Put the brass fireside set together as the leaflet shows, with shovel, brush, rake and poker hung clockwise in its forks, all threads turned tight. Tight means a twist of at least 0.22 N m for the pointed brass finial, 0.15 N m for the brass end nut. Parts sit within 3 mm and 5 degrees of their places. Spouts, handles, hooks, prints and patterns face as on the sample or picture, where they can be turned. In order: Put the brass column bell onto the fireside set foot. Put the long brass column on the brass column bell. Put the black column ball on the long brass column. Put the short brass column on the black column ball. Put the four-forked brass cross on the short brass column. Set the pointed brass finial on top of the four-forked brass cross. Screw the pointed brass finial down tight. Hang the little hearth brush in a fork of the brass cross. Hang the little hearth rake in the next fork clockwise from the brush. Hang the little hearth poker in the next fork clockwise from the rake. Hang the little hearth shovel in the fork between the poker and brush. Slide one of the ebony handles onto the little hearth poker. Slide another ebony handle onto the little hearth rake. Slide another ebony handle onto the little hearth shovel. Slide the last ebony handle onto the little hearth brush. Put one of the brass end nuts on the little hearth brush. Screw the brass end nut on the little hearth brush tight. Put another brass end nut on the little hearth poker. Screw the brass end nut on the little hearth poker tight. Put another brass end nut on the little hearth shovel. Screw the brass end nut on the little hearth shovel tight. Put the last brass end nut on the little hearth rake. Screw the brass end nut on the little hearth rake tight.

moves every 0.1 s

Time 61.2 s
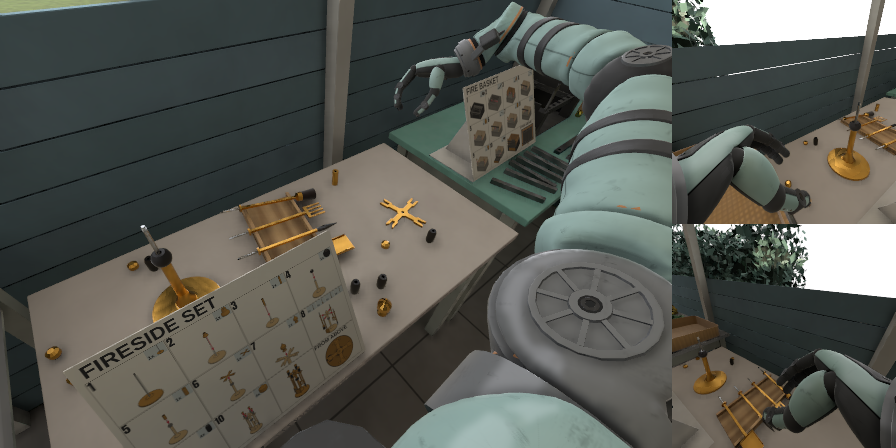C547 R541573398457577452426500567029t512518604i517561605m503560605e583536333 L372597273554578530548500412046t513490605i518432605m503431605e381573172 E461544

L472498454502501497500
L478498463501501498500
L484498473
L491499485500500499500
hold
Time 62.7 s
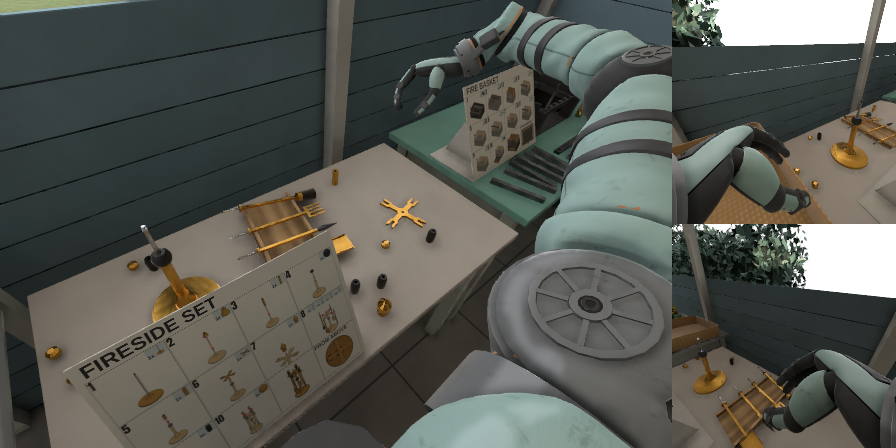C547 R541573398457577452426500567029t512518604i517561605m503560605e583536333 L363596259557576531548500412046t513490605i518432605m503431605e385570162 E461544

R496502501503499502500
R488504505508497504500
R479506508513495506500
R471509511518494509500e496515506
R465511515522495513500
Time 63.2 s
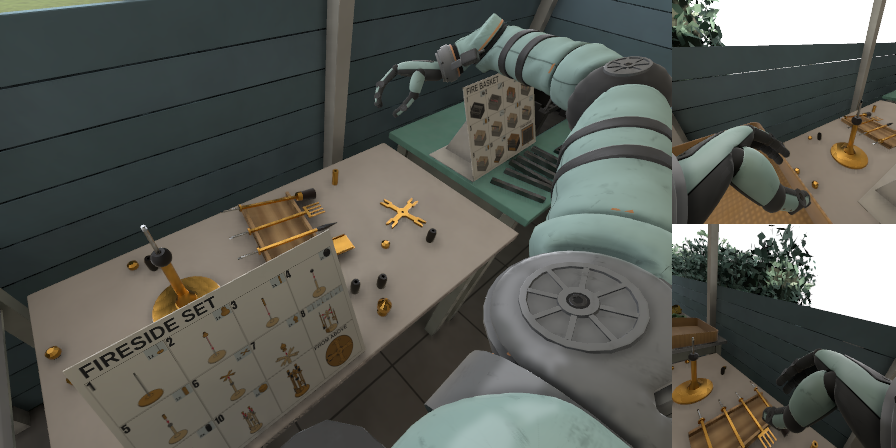C547 R532575402453581464422482560029t512518604i517561605m503560605e582539335 L363596259557576531548500412046t513490605i518432605m503431605e385570162 E461544

R462512518525497515500
R462513521528501516500e495527505 L501500499
R466516524529507517500e499534501
R476518527528515516500e502537500
R492522531525522514500e505541494
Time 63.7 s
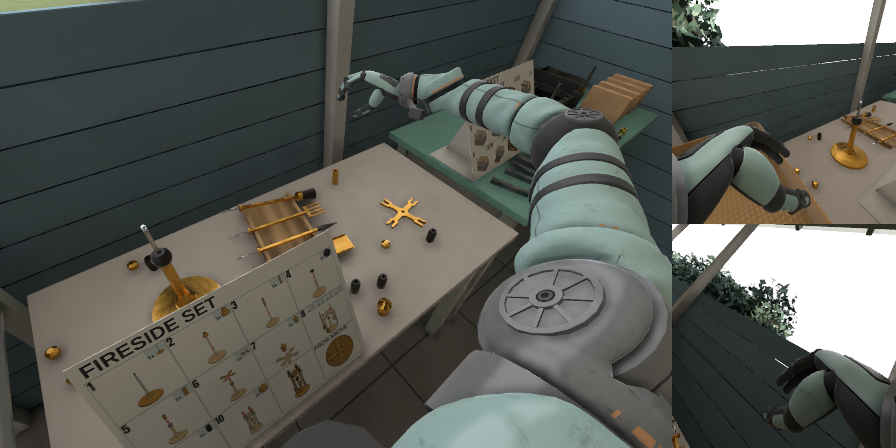C547 R512584418430570515441431542029t512518604i517561605m503560605e580555337 L363596259557576531548500412046t513490605i518432605m503431605e385570161 E461544

R512529533521529509500e509545489
R536538532515536503500
R560548527507539497500
R583558517499540491500e523542469
R601566503491540487500
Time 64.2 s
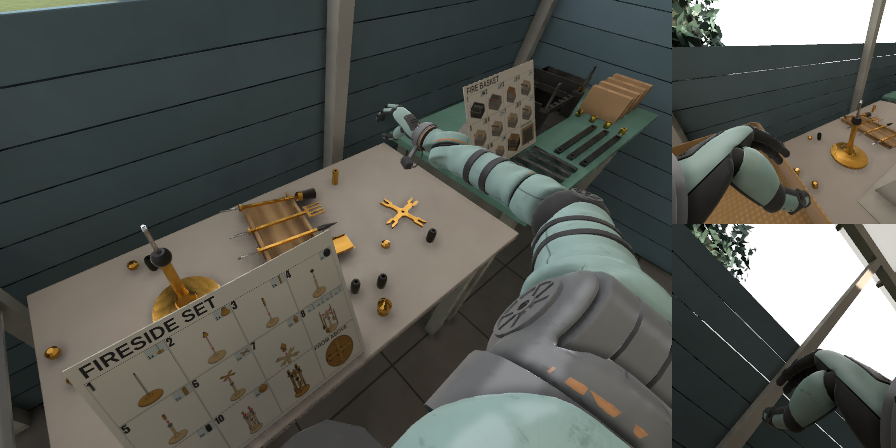C547 R543608433462567563471426561029t512518604i517561605m503560605e587579327 L363595259557576531548500412046t513490605i518432605m503431605e385570161 E461544

R613570485483537485500e527535458
R620568468476532486500e527528455
R620562452473528489500e525522455
R612555439471524494500e522517455
R600544432473521498500e519512458
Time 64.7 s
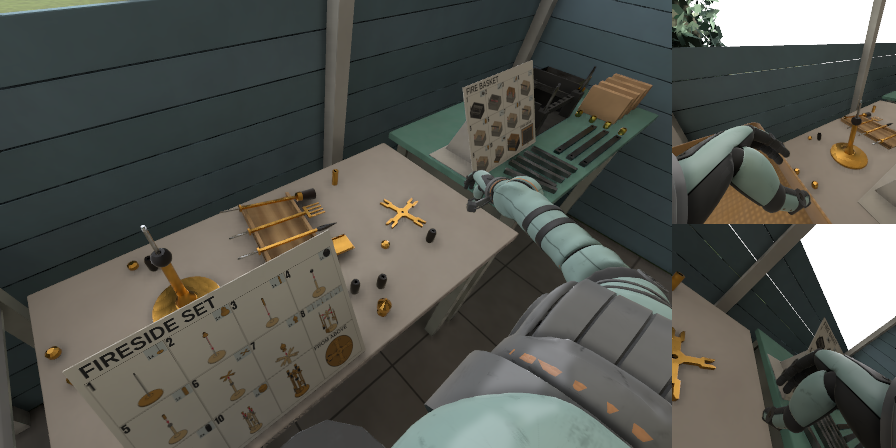C547 R605642408504594533503467594029t512518604i517561605m503560605e601592303 L363596259557576531548500412046t513490605i518432605m503431605e385570162 E461544

R585534431476516501500e516508462
R568524436480512503500e514504468
R552516443484510504500e512501473
R537509456488507504500e508499479
R525504470492504503500e506498487
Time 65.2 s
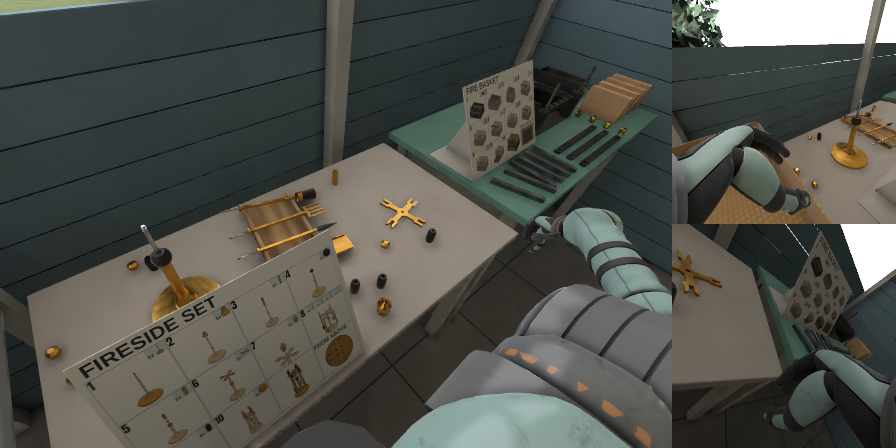C547 R634652377500600503521497598029t512518604i517561605m503560605e608594286 L363595259557576531548500412046t513490605i518432605m503431605e385570162 E461544

R513503484496502501500e503499493
hold
hold
hold
hold
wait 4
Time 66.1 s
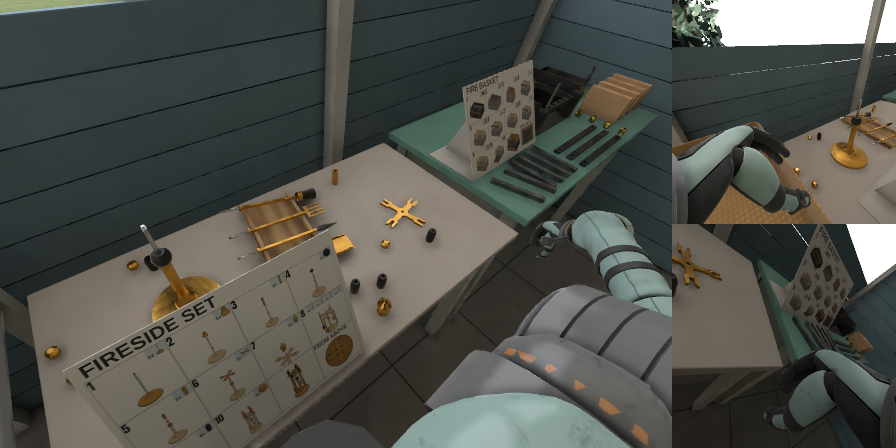C547 R636652375500600500522500598029t512518604i517561605m503560605e609594285 L363595259557576531548500412046t513490605i518432605m503431605e385570162 E461544

R499490500t500496500i500504500m501505500
R499479500501501500500t500493500i500506500m501507500
R501477499
R501481498
R500489498
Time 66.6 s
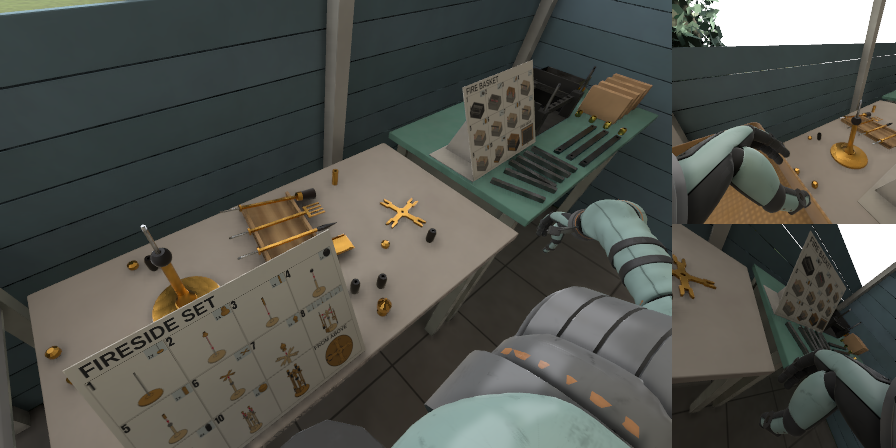C547 R636644375500600501523499597041t512513604i517566605m504566605e612590282 L363595259557576531548500412046t513490605i518432605m503431605e385570162 E461544

hold
hold
hold
B499499502
B497496508
R501501500 B495491518
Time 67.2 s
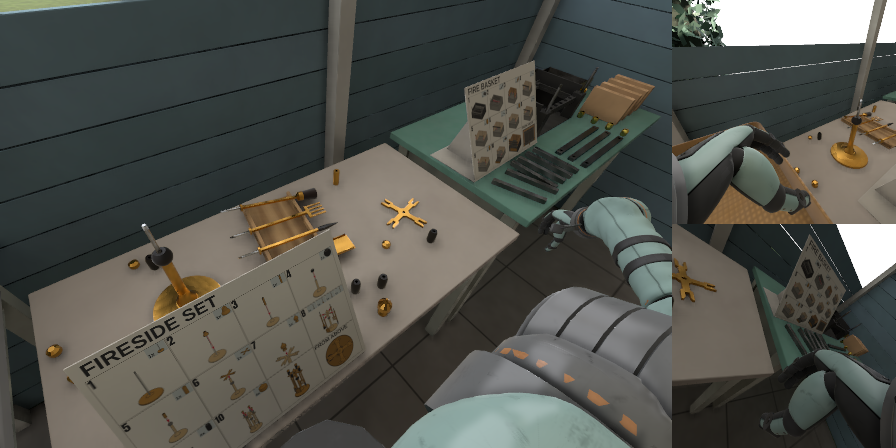C547 R637641374500600501523499597042t512512604i517566605m504567605e613589282 L363596259557576531548500412046t513490605i518432605m503431605e385570162 E461544

B493487527
B490483536
B487478544
B485474552
B484471559
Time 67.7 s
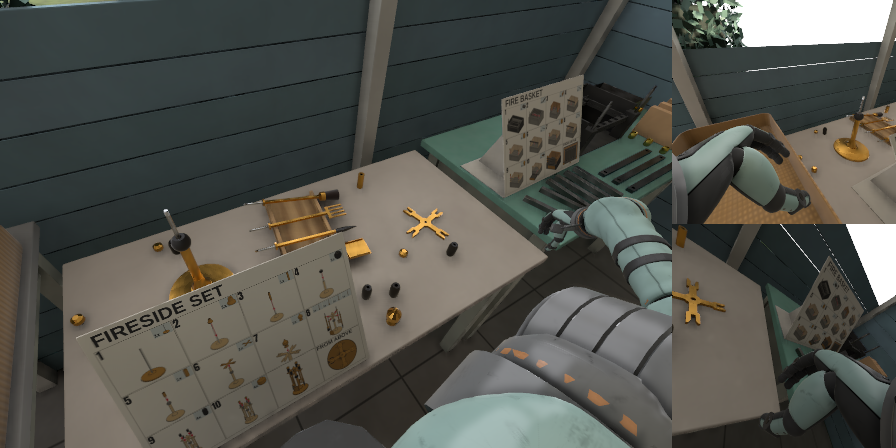C547 R637641375500600501523499597042t512512604i517566605m504567605e613589282 L363596259557576531548500412046t513490605i518432605m503431605e385570162 E461544

B482468565
B481465570
B480463574
B479462577
B479461579
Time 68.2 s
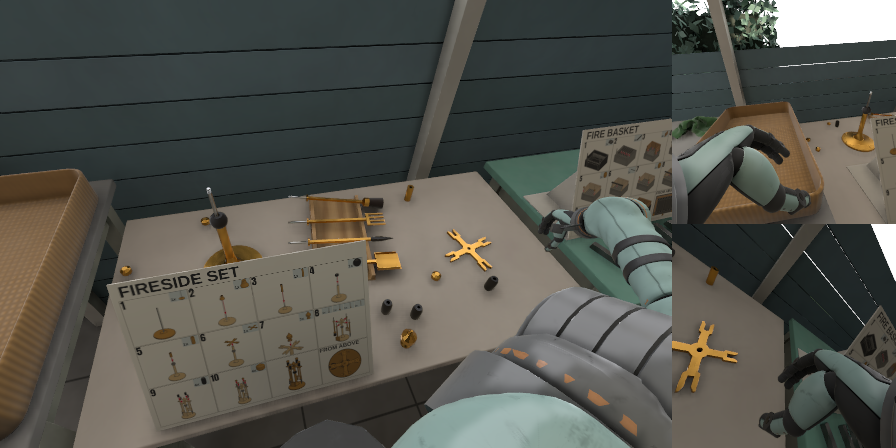C547 R636642375500600501523499597042t512512604i517566605m504567605e612590282 L363595259557576531548500412046t513490605i518432605m503431605e385570162 E461544

B479460581
B479460580
B479461578
B479462576
B480464573
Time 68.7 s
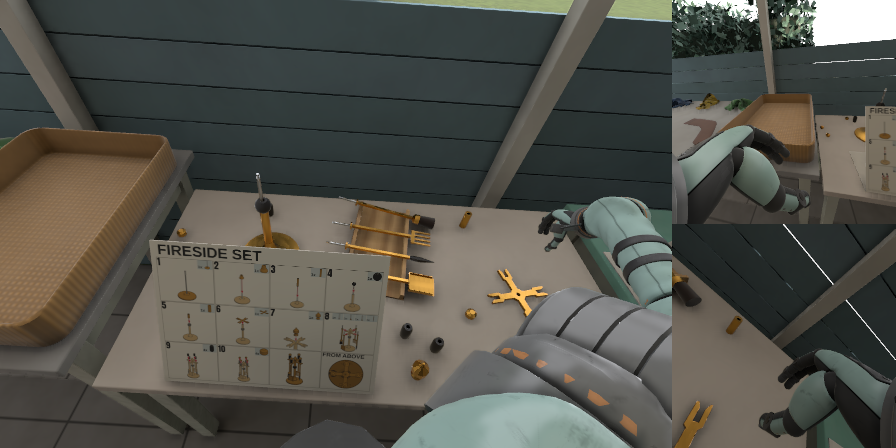C547 R636642375500600501523499597042t512512604i517566605m504567605e613589285 L363595259557576531548500412046t513490605i518432605m503431605e389570159 E461544

B482466568
B483469563
B485473556
B487476549
B488480541
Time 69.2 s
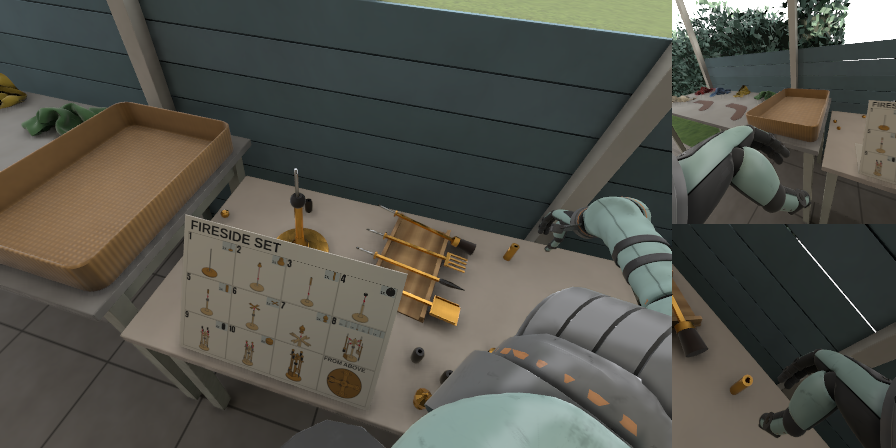C547 R636642375500600501523499597042t512512604i517566605m504567605e612589282 L363595259557576531548500412046t513490605i518432605m503431605e384570162 E461544

B490484532
B493489523
B496493514
hold
hold
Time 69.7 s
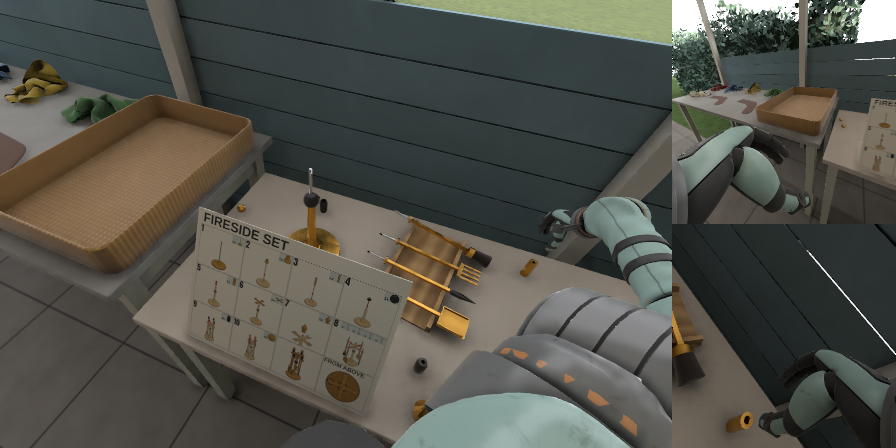C547 R636642375500600501523499597042t512512604i517566605m504567605e612589282 L363595259557576531548500412046t513490605i518432605m503431605e384570162 E461544

hold
hold
hold
hold
hold
